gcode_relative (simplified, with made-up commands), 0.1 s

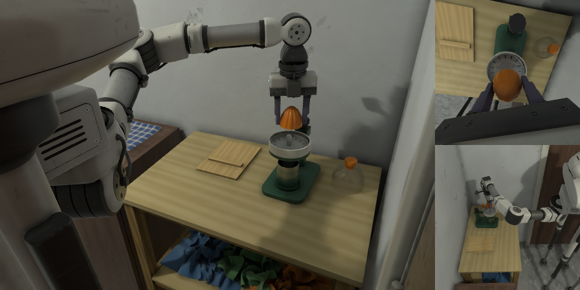R 750 -123 228, 0 -1 -100, 48 -88 1, 57. Base. Camera 43 -417 593, 69 53 -50, 58 -81 -7

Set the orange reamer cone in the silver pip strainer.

G91 G1 X0.2 Y0.3 Z-0.5 A0.0 B0.0 C0.0 S46.5
